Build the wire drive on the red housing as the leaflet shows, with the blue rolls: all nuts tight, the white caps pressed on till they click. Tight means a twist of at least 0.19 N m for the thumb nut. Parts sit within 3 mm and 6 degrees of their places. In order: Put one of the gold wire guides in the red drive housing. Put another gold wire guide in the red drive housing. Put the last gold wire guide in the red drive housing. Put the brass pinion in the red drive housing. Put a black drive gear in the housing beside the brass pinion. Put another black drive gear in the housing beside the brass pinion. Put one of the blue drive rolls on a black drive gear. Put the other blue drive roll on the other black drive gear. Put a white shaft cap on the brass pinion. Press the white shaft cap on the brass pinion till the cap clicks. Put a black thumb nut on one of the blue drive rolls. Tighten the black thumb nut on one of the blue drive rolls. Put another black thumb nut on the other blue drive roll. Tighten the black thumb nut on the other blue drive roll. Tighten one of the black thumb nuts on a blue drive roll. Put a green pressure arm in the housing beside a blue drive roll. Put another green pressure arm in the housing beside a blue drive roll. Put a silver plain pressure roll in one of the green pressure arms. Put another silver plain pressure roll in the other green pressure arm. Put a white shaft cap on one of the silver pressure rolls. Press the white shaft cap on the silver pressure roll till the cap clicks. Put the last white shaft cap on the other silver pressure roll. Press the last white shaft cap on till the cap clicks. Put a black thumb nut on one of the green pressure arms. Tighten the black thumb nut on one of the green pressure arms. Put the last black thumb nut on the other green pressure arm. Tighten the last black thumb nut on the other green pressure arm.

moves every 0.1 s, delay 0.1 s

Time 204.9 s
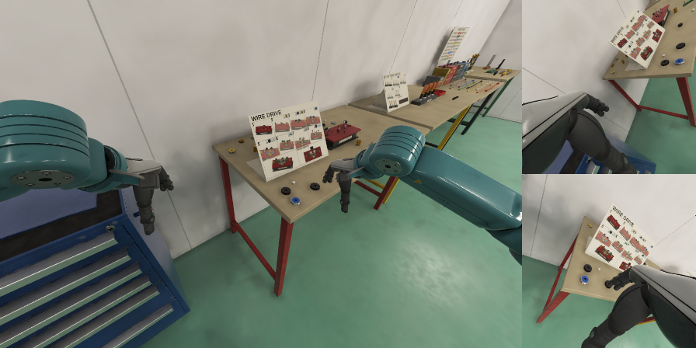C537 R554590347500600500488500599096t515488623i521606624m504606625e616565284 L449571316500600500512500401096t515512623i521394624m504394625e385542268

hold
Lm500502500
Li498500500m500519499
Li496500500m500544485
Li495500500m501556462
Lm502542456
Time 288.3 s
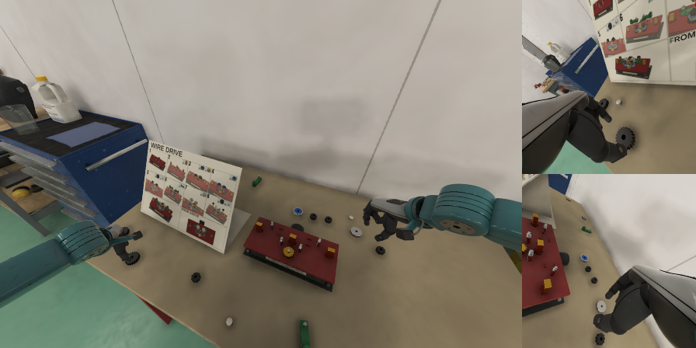C537 R581609330500600500485500599020t515522624i515572625m507544574e636550254 L397635328500600501560500420030t515485625i516422626m506457574e378574243

hold
hold
hold
hold
L498506500499500501500
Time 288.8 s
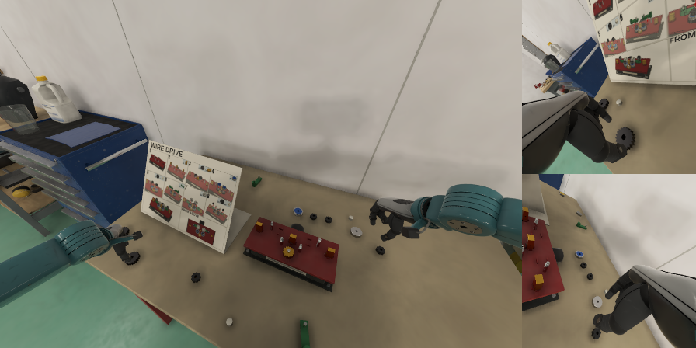C537 R584609330500600500487500599020t515522624i515572625m507544574e637547253 L397635328500600501560500420030t515485625i516422626m506457574e378574243

L497512500
L498518500
L499520500
L499518500
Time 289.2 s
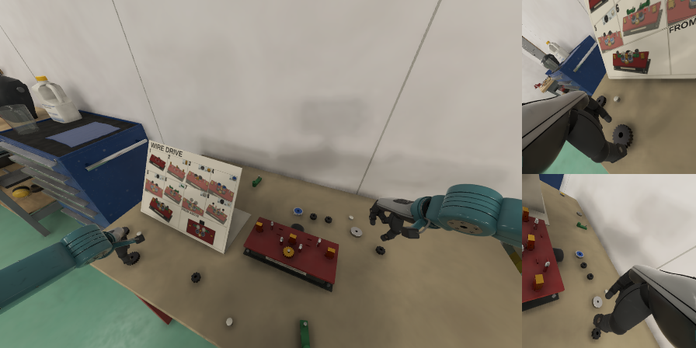C537 R584609330500600500487500599020t515522624i515572625m507544574e637547253 L396641328500600500560500420030t515485625i516422626m506457574e379576243

L500514500
L500508500e501500502
hold
hold
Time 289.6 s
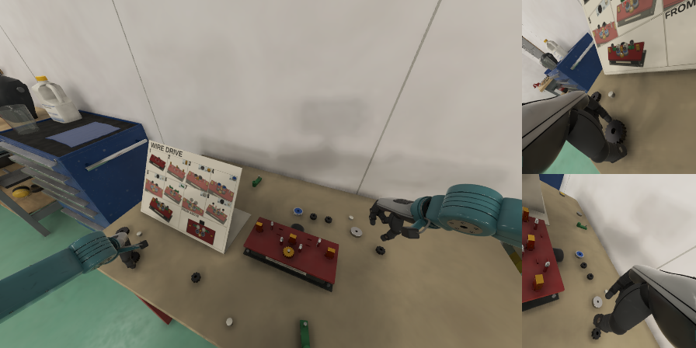C537 R584609330500600500487500599020t515522624i515572625m507544574e637547253 L396646328499600500560500420030t515485625i516422626m506457574e380578243

hold
Lt500496500i500503500
Lt500494500i500505500
Lt500494500i500505500
Lt500495500i500506500
Lt500495500i500506500
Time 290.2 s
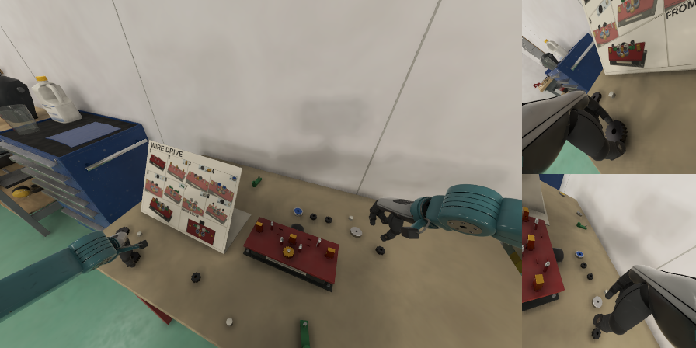C537 R584609330500600500487500599020t515522624i515572625m507544574e637547253 L396646328500600500560500420024t515480625i516426626m506457574e380578244

Lt499500500i500506500
Lt500494498i500507498m500500499
Lt501486496i501514496m500500497
L500499500t502478494i502518494
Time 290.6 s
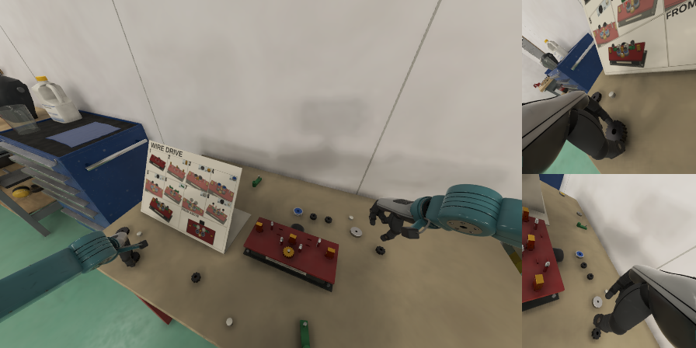C537 R584609330500600500487500599020t515522624i515572625m507544574e637547253 L396646328499600500560500420021t515479625i515429626m506457574e380578244

L501491500m500500497
L503481500500501500500i502518495m500500497
L515472501500504500500m500500497
L527468502500506500500m500500497
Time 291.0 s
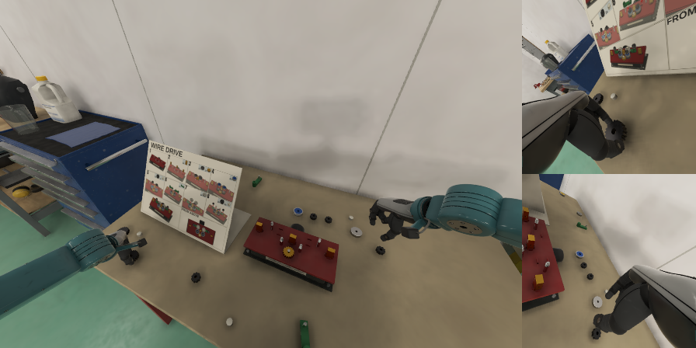C537 R584609330500600500487500599020t515522624i515572625m507544574e637547253 L397642328499600500559500419019t515477624i515430625m506456570e380576243

L539470502500508500500
L547476502499510500500m500500497
L552481502499512500500
L553485502500513500500m500500497e513506521
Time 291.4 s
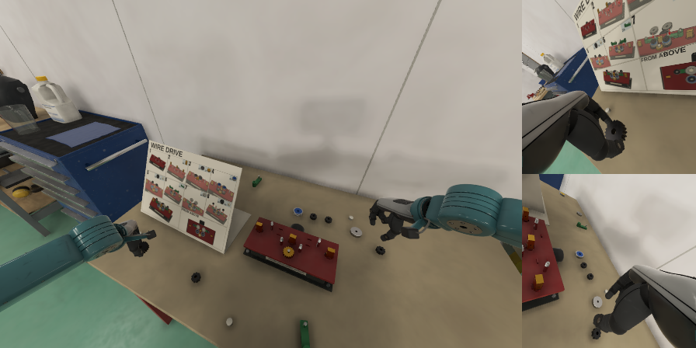C537 R584609330500600500487500599020t515522624i515572625m507544574e637547253 L411630329499600500550500413019t515477624i515430625m506456567e381576247

L553487502500514500500e515506522
L553488503500514499500e518507523
L553490503500515499500t501480495m500499498e520507523
L554491502500515500500
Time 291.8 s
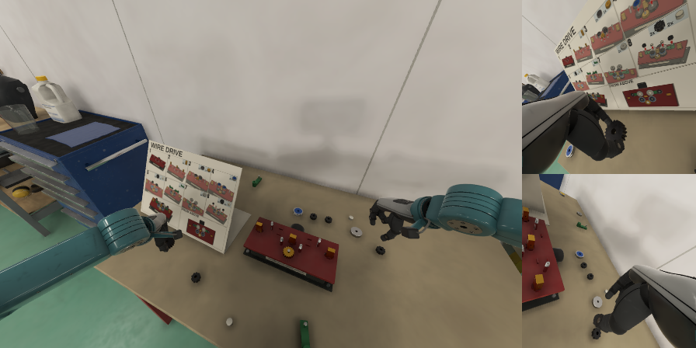C537 R584609330500600500487500599020t515522624i515572625m507544574e637547253 L433624330499600500532500405019t515477624i515430625m506456564e387579256

L554491502500515500500
L554492502499516500500
L554493502499516499500
L554494502500516499500e529501524
